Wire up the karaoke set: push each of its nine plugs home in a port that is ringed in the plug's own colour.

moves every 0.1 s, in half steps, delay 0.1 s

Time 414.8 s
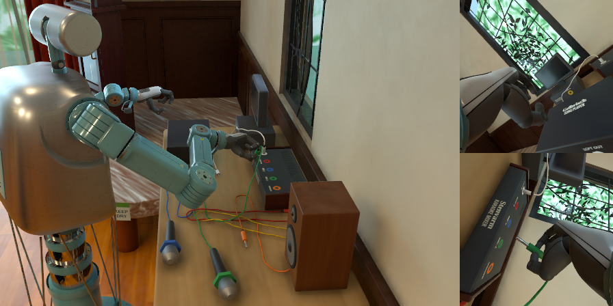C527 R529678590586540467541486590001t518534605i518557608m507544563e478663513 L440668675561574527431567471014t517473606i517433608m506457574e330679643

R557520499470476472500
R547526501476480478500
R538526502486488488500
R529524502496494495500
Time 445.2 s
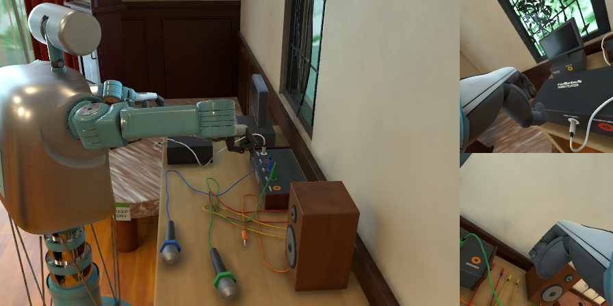C527 R522660552559580489579440488000t521544580i518548625m506543574e492607495 L432675675546587516435545439014t517473606i517433608m507457574e322655664

R560500423500516491500 L524472497536532483500
R550500436499514493500 L522478498530526487500
R537500452e486522454 L519482499521518491500
R526500464 L516484500513510493500
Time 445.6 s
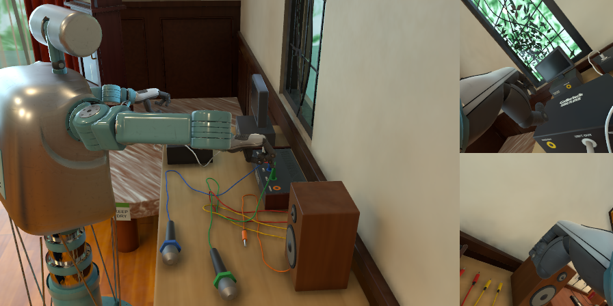C527 R533659538561577483574436479000t521544580i518548625m506543574e490608485 L437670675558578525431563464014t517473606i517433608m507457574e320654664

R515500481 L512488499
R506500494 L504496500501502498500
R502500501498500499500
hold
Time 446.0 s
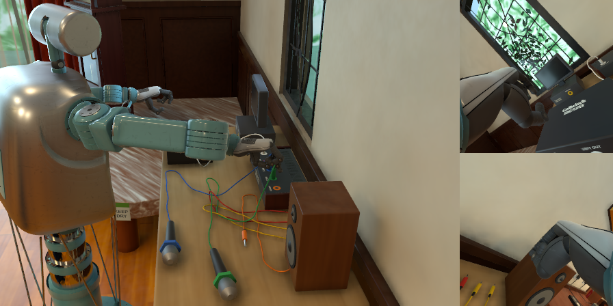C527 R537659533562577483574436479000t521544580i518548625m506543574e488610480 L440668675562574526432567471014t517473606i517433608m507457574e321654664

hold
Lt504499501i499496502m500500501
Lt525486503i499483509m499501515
Lt543467496i501457508m497472545
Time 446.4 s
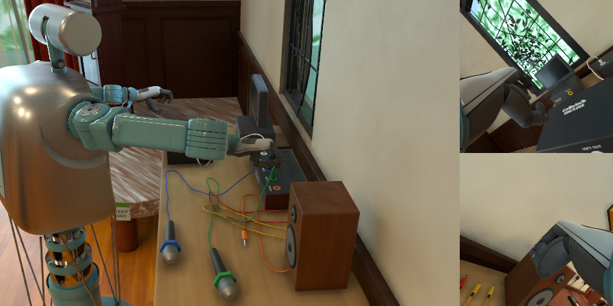C527 R537659533562577482574436479000t521544580i518548625m506543574e488610480 L440668675562574526432567471013t525470608i516427612m506458578e321654664

Lt543451482i508435490m497419544
Lt521444469i507449484m499399513
Lt496451468i508474485m501425485
Lt490472480i504491492
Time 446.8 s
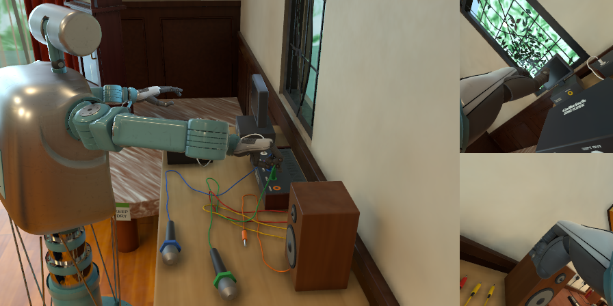C527 R537659533562577482574436479000t521544580i518548625m506543574e488610480 L440668675562574526432567471035t570417587i523364604m504369619e321654664

Lt494490492i502500500m500493494
Lt499507506i494521517m499521513
Lt494522514i491554528m499568515
Lt482535514i492579520m501595481
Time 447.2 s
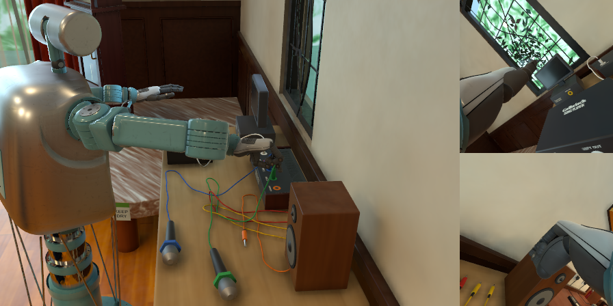C527 R537659533562577482574436479000t521544580i518548625m506543574e488610480 L440668675562574526432567471009t559407582i520383619m503383624e321654664

Lt470542503i498568506m503574454
Lt471536496m502532456
Lt480524495i501514497
Lt491510495i500506498m500501493
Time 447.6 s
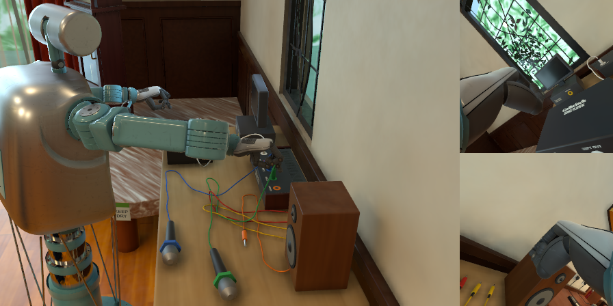C527 R537659533562577482574436479000t521544580i518548625m506543574e488610480 L440668675562574526432567471000t527452585i517449626m506456577e321654664

Lt497502497i500502500
Rt500501502i499503501 Lt498501499i500502500
Rt499498518i498517504 Lt498502499
Rt496481538i497537503
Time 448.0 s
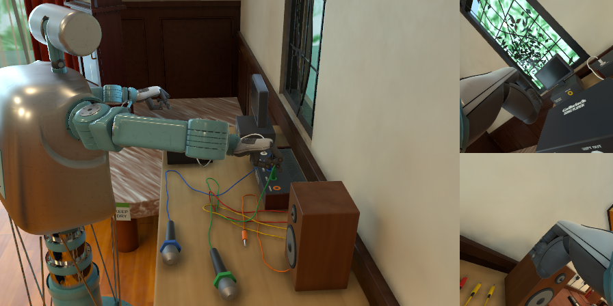C527 R537659533562577482574436479000t521544582i517550625m506543574e488610480 L440668675562574526432567471000t523455582i517452625m506456575e321654664

Rt495458540i499545500 Lt499501498
Rt496449523i500541495 Lt499500499i500501500
Li500500501
Rt499482498
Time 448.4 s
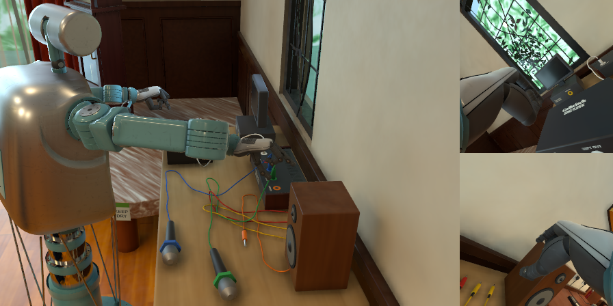C527 R537659533562577482574436479061t516495625i515600625m506543574e488610480 L440668675562574526432567471000t521456580i517452625m506456575e321654664

Rt499492498
Ri500504499
Rt500498500
B504502507
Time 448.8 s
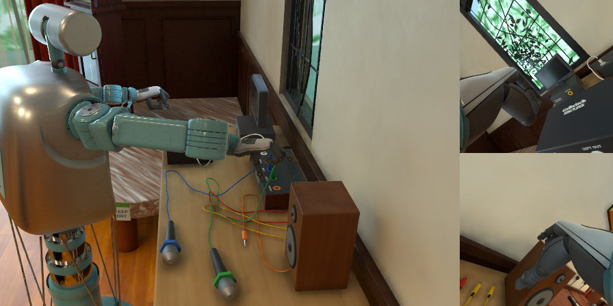C527 R537659533562577482574436479071t515488623i515604624m506543574e488610480 L440668675562574526432567471000t521456580i517453624m506456575e321654664

B511507523
R500500504 L501502503 B519513541
B525517554
B528519560
